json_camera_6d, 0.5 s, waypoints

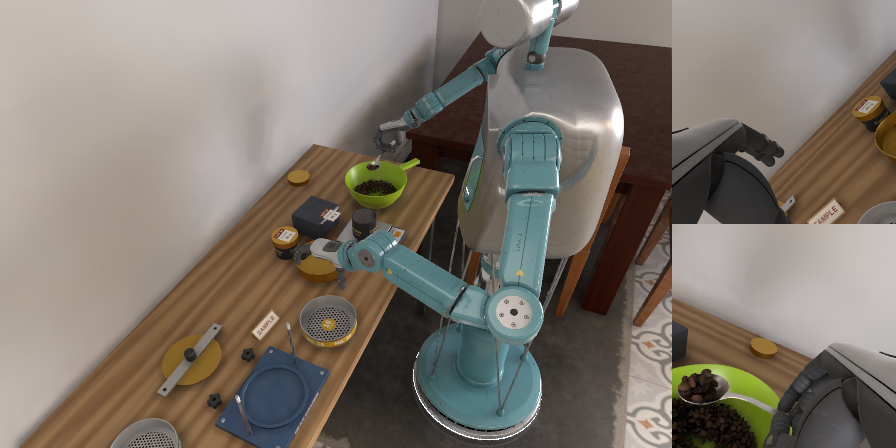R 167 -250 1691, -22 88 43, -84 -39 37, 0, tips 18 37 106, 19 55 109, 6 34 92. L -35 111 1144, -19 63 76, 82 53 -23, 96, tips 15 12 123, 21 -106 124, 4 -106 125. Base. Camera 1076, -6 -76 -65
{"right": {"position": [0.167, -0.250, 1.691], "rotation": [-0.492, 0.278, -0.825, -0.843, -0.390, 0.371], "gripper": 0.000, "thumb": [0.018, 0.037, 0.106], "index": [0.019, 0.055, 0.109], "middle": [0.006, 0.034, 0.092]}, "left": {"position": [-0.035, 0.111, 1.144], "rotation": [0.543, -0.572, 0.614, 0.817, 0.530, -0.229], "gripper": 0.096, "thumb": [0.015, 0.012, 0.123], "index": [0.021, -0.106, 0.124], "middle": [0.004, -0.106, 0.125]}, "base": [0.000, 0.000, 0.000]}

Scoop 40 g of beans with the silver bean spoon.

{"right": {"position": [0.168, -0.237, 1.703], "rotation": [-0.414, 0.135, -0.900, -0.815, -0.495, 0.301], "gripper": 0.000, "thumb": [0.018, 0.039, 0.105], "index": [0.019, 0.052, 0.107], "middle": [0.006, 0.034, 0.092]}, "left": {"position": [-0.034, 0.111, 1.144], "rotation": [0.543, -0.572, 0.614, 0.817, 0.529, -0.230], "gripper": 0.096, "thumb": [0.015, 0.012, 0.123], "index": [0.021, -0.106, 0.124], "middle": [0.004, -0.106, 0.125]}, "base": [0.000, 0.000, 0.000]}
